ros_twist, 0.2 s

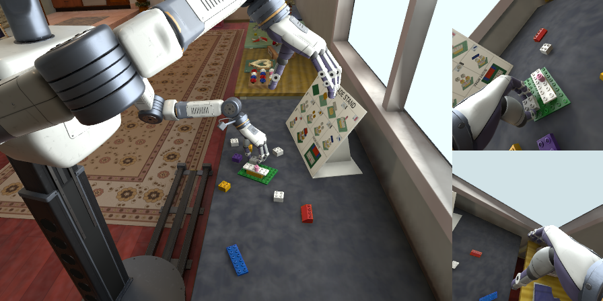R 620 76 491, 0 0 -100, 100 0 0, 96, tips 15 -12 123, 21 106 124, 4 106 125, -13 107 122, -28 104 102. L 442 414 36, 1 -1 -100, -97 25 -1, 25, tips 15 -27 124, 23 -67 125, 6 -67 125, -10 -42 56, -22 -42 51. Base. Camera 663 -511 734, -28 77 -57, 95 31 -6

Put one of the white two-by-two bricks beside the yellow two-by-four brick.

right_twist: {linear: {x: 0.000, y: 0.000, z: 0.000}, angular: {x: 0.00, y: 0.00, z: 0.00}}
right_gripper: {position: 0.096}
right_thumb: {thumb_x: 0.000, thumb_y: 0.000, thumb_z: 0.000}
right_index: {index_x: 0.000, index_y: 0.000, index_z: 0.000}
right_middle: {middle_x: 0.000, middle_y: 0.000, middle_z: 0.000}
right_ring: {ring_x: 0.000, ring_y: 0.000, ring_z: 0.000}
right_little: {little_x: 0.000, little_y: 0.000, little_z: 0.000}
left_twist: {linear: {x: -0.001, y: -0.002, z: -0.005}, angular: {x: 0.00, y: 0.00, z: -0.02}}
left_gripper: {position: 0.011}
left_thumb: {thumb_x: 0.000, thumb_y: 0.000, thumb_z: 0.000}
left_index: {index_x: 0.000, index_y: 0.000, index_z: 0.000}
left_middle: {middle_x: 0.000, middle_y: 0.000, middle_z: 0.000}
left_ring: {ring_x: 0.000, ring_y: 0.000, ring_z: 0.000}
left_little: {little_x: 0.000, little_y: 0.000, little_z: 0.000}
cmd_vel: {linear: {x: 0.000, y: 0.000}, angular: {z: 0.00}}
